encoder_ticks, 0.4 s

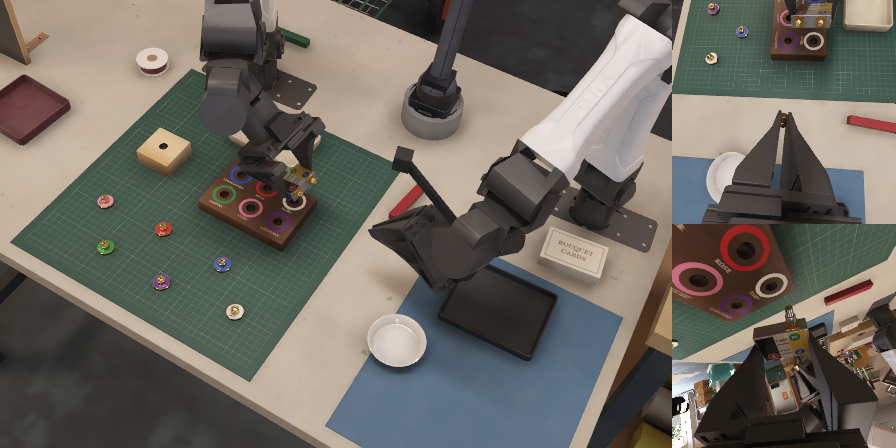R joints 25 -5 121 42 52 -41, 294 -102 87, 0 67 -74, -96 22 20, 49. L joints 21 2 124 32 52 106, 330 48 107, 5 -68 -73, -97 14 -20, 7. Camera 930 248 963, -55 -24 -80, -46 89 5
2332,1997,3427,2526,2645,1587,49,2286,2073,3457,2414,2637,3252,7

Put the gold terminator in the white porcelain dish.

2227,1893,3516,2526,2690,1658,44,2274,2119,3326,2573,2784,3190,2
